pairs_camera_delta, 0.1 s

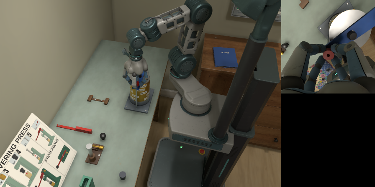R -23 -55 1248, -1 69 73, 99 11 -10, 26, tips 0 -22 159, 23 0 159, 0 24 159, -23 0 158. Base. Camera 1878, 0 -69 -73

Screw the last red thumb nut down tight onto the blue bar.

position x=+0 y=+1 z=+1 rotation rx=-0.1 ry=+18.8 rz=+20.0 grip=-17 thumb thumb_x=+0 thumb_y=+15 thumb_z=-8 index index_x=-21 index_y=+0 index_z=-12 middle middle_x=+0 middle_y=-21 middle_z=-12 ring ring_x=+20 ring_y=+0 ring_z=-11 | base forward=+0 left=+0 turn_left=+0.0
